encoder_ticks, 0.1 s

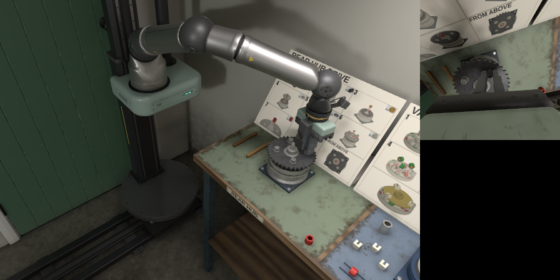R joints 7 63 48 61 -44 73 -42, 692 173 910, 1 0 -100, 98 -20 1, 13. Torso joints 510. Base. Camera 1063 -514 1559, -59 48 -65, 62 78 1
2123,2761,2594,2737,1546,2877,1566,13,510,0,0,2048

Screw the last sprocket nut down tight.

2100,2738,2529,2742,1607,2850,1875,7,510,0,0,2048
